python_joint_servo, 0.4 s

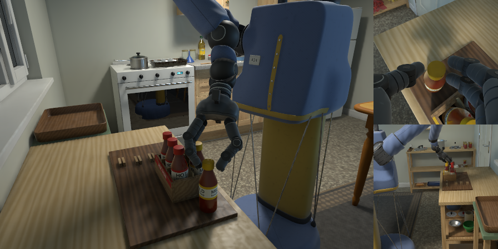R joints 125 0 -124 116 -37 -26 -103, 733 249 148, 58 39 -71, 57 -82 1, 35, tips 0 -29 177, 15 28 178, -15 28 178. Torso joints 589. Base. Camera 1108 639 443, -58 -74 -35, -78 63 -3
arm.servo_j([2.180, -0.009, -2.166, 2.018, -0.652, -0.449, -1.796])
arm.gripper.move(0.035)
arm.move_thumb(0.000, -0.029, 0.177)
arm.move_index(0.015, 0.028, 0.178)
arm.move_middle(-0.015, 0.028, 0.178)
torso.move(0.589)
base.move(0.000, 0.000, 0.000)

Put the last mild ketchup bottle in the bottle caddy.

arm.servo_j([2.178, -0.009, -2.168, 2.020, -0.652, -0.453, -1.796])
arm.gripper.move(0.025)
arm.move_thumb(0.000, -0.023, 0.177)
arm.move_index(0.015, 0.024, 0.179)
arm.move_middle(-0.015, 0.023, 0.178)
